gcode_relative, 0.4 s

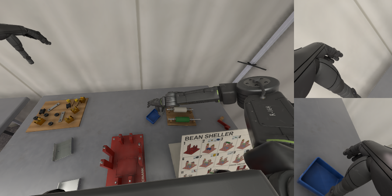R 498 -88 832, 0 0 -100, 72 69 0, 81, tips 13 -10 103, 18 89 104, 3 90 105, -11 90 102, -24 88 86. L 542 362 1229, 27 -10 -96, -90 32 -29, 81, tips 13 10 103, 18 -89 104, 3 -90 105, -11 -90 102, -24 -88 86. Base. Camera 131 -6 1406, 64 -6 -77, -9 -100 0

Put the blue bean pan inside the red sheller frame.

T1 G91 G1 X-3.6 Y0.7 Z-38.3
